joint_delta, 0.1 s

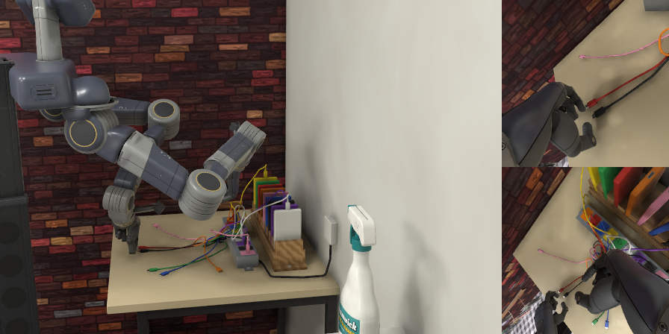R joints 34 62 -71 82 91 -93 52, 417 -45 173, -77 43 -48, 61 25 -75, 10, tips 15 29 124, 15 65 125, 6 44 74, -10 40 66, -21 39 59. L joints -30 78 -127 94 86 -95 -162, 227 26 7, 4 8 -100, -37 -93 -9, 11, tips 17 -29 106, 18 -66 108, 6 -44 74, -10 -41 66, -22 -39 59. Torso joints 604. Base. Camera -228 -1751 739, 41 88 -26, 91 -42 -1

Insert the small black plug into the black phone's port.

R500500500500500500500499t500500500i500500500m500500499r500500500l500500500 L500489495493493506500501t501500500i500501500m500500500r500500500l500500500 B500500500
